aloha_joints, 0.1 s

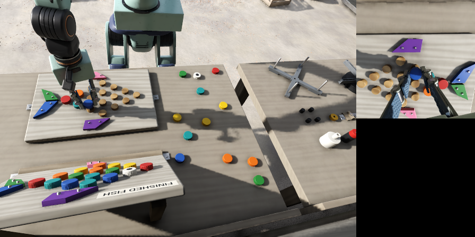R joints 42 34 17 116 -17 33 -31, 417 -198 65, 0 1 -100, 31 -95 -1, 30. Torso joints 349. Base. Camera 868 -23 639, -53 18 -83, 14 98 13
[0.728, 0.599, 0.302, 2.020, -0.304, 0.569, -0.536, 0.22, 0.349, 0.000, 0.000, 0.000]

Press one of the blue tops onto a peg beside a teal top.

[0.725, 0.598, 0.300, 2.020, -0.305, 0.569, -0.533, 0.00, 0.349, 0.000, 0.000, 0.000]
